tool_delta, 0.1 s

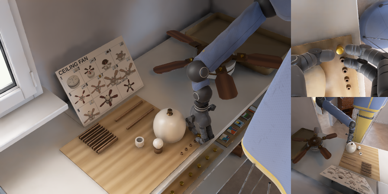R 206 1173 1041, 0 100 0, 52 0 -85, 18, tips 0 -21 159, 15 20 160, -15 20 160. Base. Camera 1996, -2 66 75, 100 3 0

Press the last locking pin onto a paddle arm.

R500499501500500500499t500500500i500499500m500500500 B500500500
